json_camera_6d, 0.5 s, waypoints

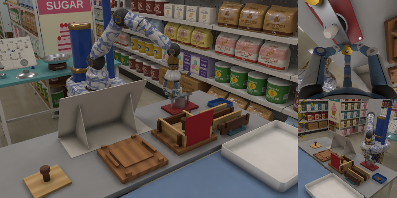R 132 -28 1516, 1 91 41, -40 38 -83, 23, tips 0 -21 146, 16 9 146, -16 10 146. Base. Camera 700, -1 -91 -41
{"arm": {"position": [0.132, -0.028, 1.516], "rotation": [0.916, 0.156, -0.369, -0.400, 0.384, -0.832], "gripper": 0.023, "thumb": [0.000, -0.021, 0.146], "index": [0.016, 0.009, 0.146], "middle": [-0.016, 0.010, 0.146]}, "base": [0.000, 0.000, 0.000]}

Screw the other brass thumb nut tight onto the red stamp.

{"arm": {"position": [0.132, -0.026, 1.518], "rotation": [-0.012, 0.418, -0.908, -1.000, 0.007, 0.016], "gripper": 0.009, "thumb": [0.001, -0.012, 0.143], "index": [0.005, 0.003, 0.140], "middle": [-0.009, 0.003, 0.142]}, "base": [0.000, -0.001, 0.000]}
